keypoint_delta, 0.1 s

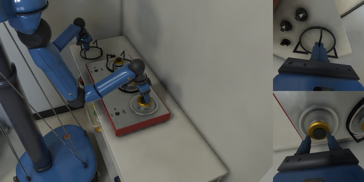R 76 863 880, 23 97 10, -40 0 92, 55. L -322 920 1424, 9 97 23, -93 0 38, 4. Base. Camera 1007, 2 68 73, 100 -4 0

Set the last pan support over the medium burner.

R503484471503503474483502520 L512461478508500498499500500 B500500500
